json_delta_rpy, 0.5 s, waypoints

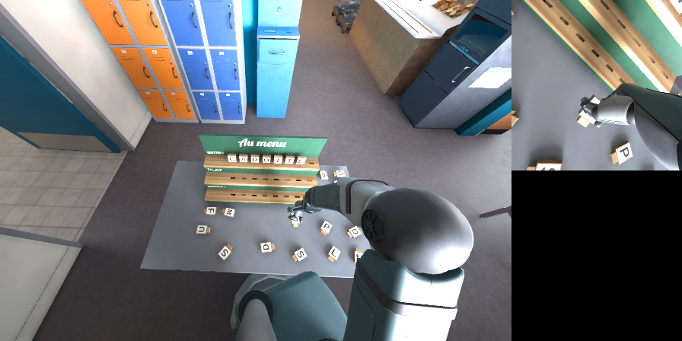R 218 375 64, -19 -50 -85, 31 79 -53, 0, tips 53 62 109, 21 42 64, 4 51 120. Base. Head 70 58. Camera -36 239 828, 18 50 -84, 94 -34 0

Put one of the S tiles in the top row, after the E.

{"arm": {"position": {"x": -10.9, "y": -10.3, "z": -40.8}, "rotation": {"roll": -4.4, "pitch": 1.8, "yaw": 1.5}, "thumb": {"thumb_x": -4.5, "thumb_y": 2.7, "thumb_z": -0.4}, "index": {"index_x": 0.0, "index_y": 0.0, "index_z": 0.1}, "middle": {"middle_x": 0.3, "middle_y": -1.5, "middle_z": -0.7}}, "base": {"forward": 0.2, "left": 0.0, "turn_left": 0.0}, "head": {"pan": -0.1, "tilt": 0.0}}
